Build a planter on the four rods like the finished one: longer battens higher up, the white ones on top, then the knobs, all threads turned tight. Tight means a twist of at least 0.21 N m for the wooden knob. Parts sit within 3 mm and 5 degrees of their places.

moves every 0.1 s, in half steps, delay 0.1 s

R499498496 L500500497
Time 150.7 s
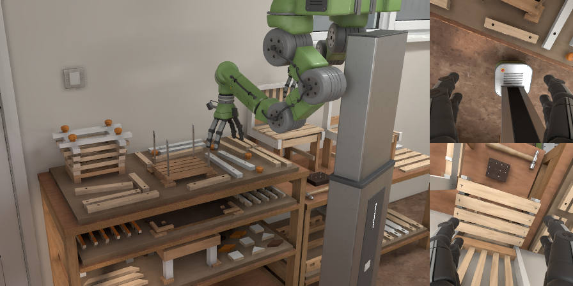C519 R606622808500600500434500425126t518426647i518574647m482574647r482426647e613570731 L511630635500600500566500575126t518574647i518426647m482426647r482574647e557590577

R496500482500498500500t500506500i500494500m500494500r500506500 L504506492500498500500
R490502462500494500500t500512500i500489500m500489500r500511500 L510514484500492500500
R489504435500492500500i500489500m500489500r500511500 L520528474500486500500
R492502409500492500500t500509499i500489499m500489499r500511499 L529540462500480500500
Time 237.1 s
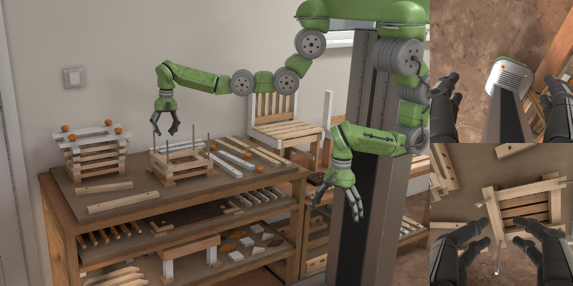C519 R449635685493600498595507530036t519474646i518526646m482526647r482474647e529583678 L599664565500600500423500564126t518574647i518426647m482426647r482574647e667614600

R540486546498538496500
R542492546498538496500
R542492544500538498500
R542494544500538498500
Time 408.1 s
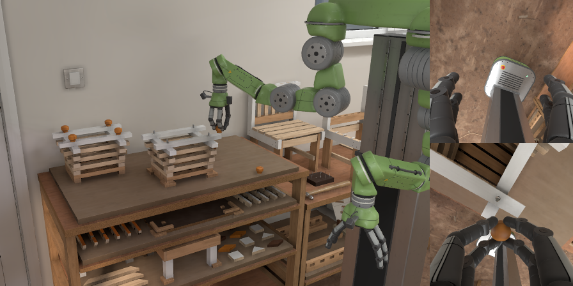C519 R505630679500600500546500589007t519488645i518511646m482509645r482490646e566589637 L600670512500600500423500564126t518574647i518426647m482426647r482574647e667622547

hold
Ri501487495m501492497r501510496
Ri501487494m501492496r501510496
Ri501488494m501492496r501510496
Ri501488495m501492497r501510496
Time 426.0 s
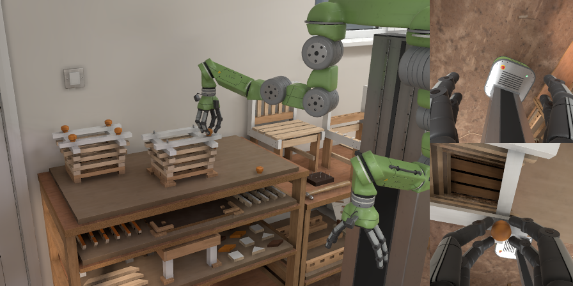C519 R494635684500600500566500575023t518481647i518519647m482519647r482480647e557583642 L600670512500600500423500564126t518574647i518426647m482426647r482574647e666623547

R504498498500418500500
R502498498500452500500
R502498498500484500500
hold
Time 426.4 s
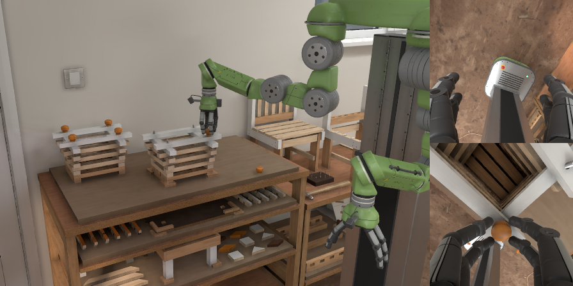C519 R494635684500600500523500597023t518481647i518519647m482519647r482480647e558582642 L600670512500600500423500564126t518574647i518426647m482426647r482574647e666623547

R502498500500500500500
hold
Rt500503500i500497500m500497500r500503500
Rt500506500i500495500m500495500r500505500
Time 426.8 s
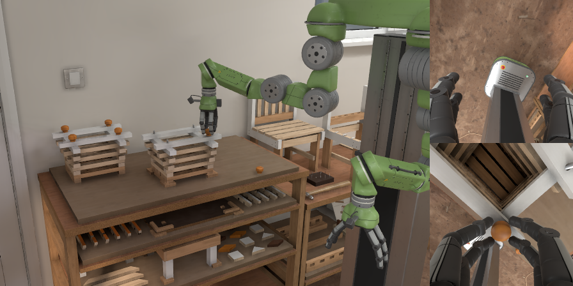C519 R494635684500600500522500597023t518481647i518519647m482519647r482481647e558581642 L600670512500600500423500564126t518574647i518426647m482426647r482574647e666623547

Ri500495500m500495500
R504498498500502500500t500506500i500495500m500495500r500505500
Rt500501500i500495500m500495500r500505500
R502498500500502500500i500499500m500495500r500505500
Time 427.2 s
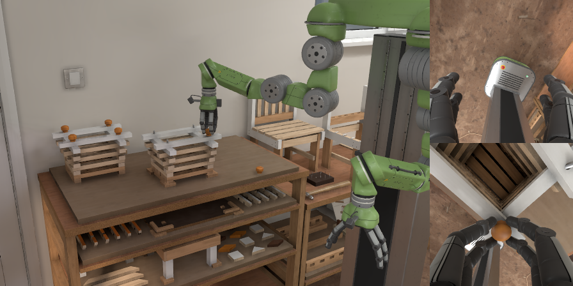C519 R494635684500600500523500597013t518486647i518515647m482514647r482486647e558581642 L600670512500600500423500564126t518574647i518426647m482426647r482574647e666623547

Rm500499499r500505500
Rt500500499m500500499r500506499
R502498498500506500500r500507499
R502498498500534500500r500507499
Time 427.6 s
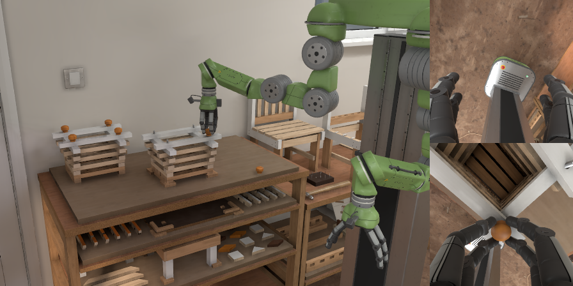C519 R494635684500600500524500597014t518485647i518515647m482513647r482488647e557581642 L600670512500600500423500564126t518574647i518426647m482426647r482574647e666623547

R502498500502564500500r500507499
R502498500502586500500t500504499i500494498m500495499r500505498
R502498502500602502500t500509497i500487495m500489496r500510495
R502500502500610502500t500514494i500480491m500483492r500515491
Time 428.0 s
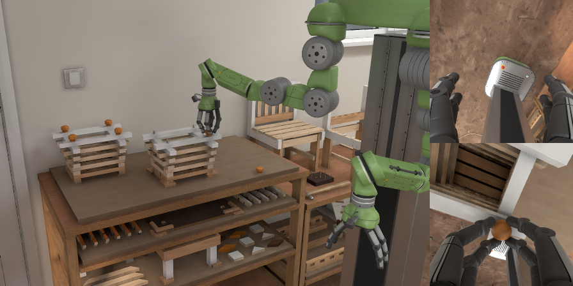C519 R494635684500600500568500573014t518485647i518515647m482512646r482492647e557584642 L600670512500600500423500564126t518574647i518426647m482426647r482574647e666623547

R502498502500610500500t500514494i500480491m500485493r500516491
R502498502500610500500t500512495i500482492r500516491
R502496502502610500500
R502496502502610500500
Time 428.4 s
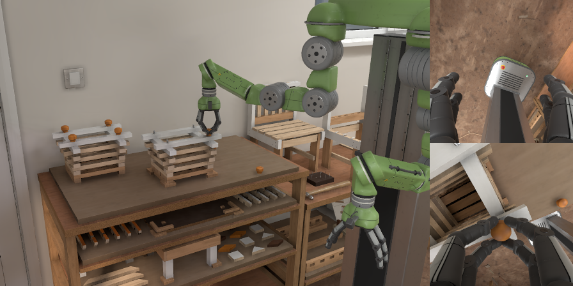C519 R494635684500600500600500500007t520489645i518512646m482507644r482494645e557589642 L600670512500600500423500564126t518574647i518426647m482426647r482574647e666623547

R502496502500608500500r500515492
R504496502500610500500
R504496502500610500500
R504496502500610500500e496508504
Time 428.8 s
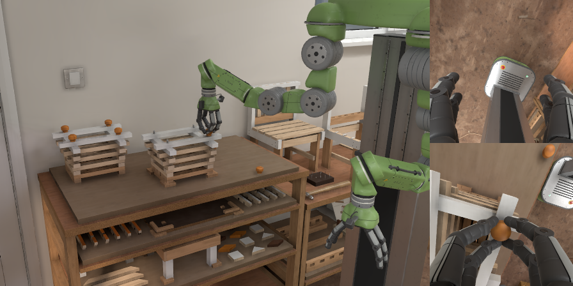C519 R494635684500600500568500427007t520489645i518512646m482507644r482494645e556593643 L600670512500600500423500564126t518574647i518426647m482426647r482574647e666623547

R506496502500610500500
R506496502500610500500e500500502
R506496502500610500500e500496500
R506496500500610500500e500498500
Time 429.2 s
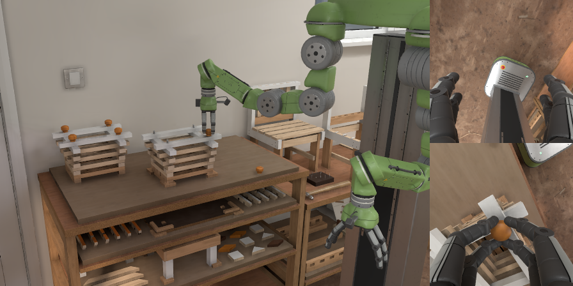C519 R494635684500600500494500400007t520489645i518512646m482507644r482494645e555595643 L600670512500600500423500564126t518574647i518426647m482426647r482574647e667623547

R508496500500610500500e500500500
R508496500500608500500e500498500
R506496498500608500500e500498500
R506496498500610500500e500500500
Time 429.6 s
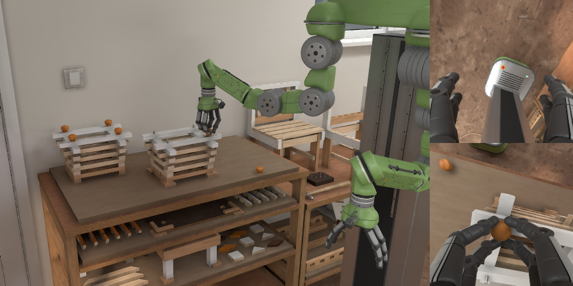C519 R494635685500600500423500436007t520489645i518512646m482507644r482495645e555595643 L600670512500600500423500564126t518574647i518426647m482426647r482574647e667622548

R506496498500610500500e500502500
R506496498500610500500e500500500
R506496496500610500500e502498500
R504496496500610500500e502500500
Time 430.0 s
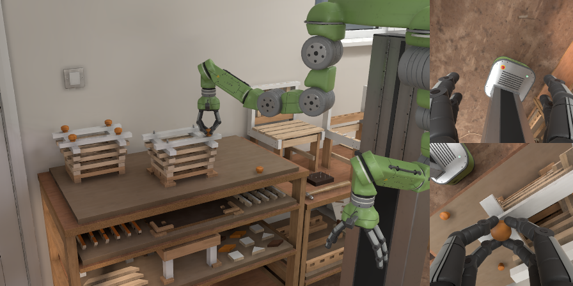C519 R494635685500600500400500502007t520489645i518512646m482507644r482495645e555595643 L600670512500600500423500564126t518574647i518426647m482426647r482574647e667623548

R504496496500610500500e500500500
R504496496500610500500
R502498496500606500500
R502498496500598500500
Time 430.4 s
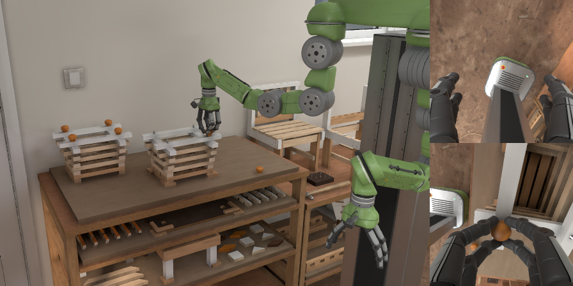C519 R494635685500600500434500575007t520489645i518512646m482507644r482495645e555596643 L600670512500600500423500564126t518574647i518426647m482426647r482574647e667623548

R502496498500582502500
R502496498500548500500
R500496498500518500500
Rt498505497i500488495m500493497r500510495
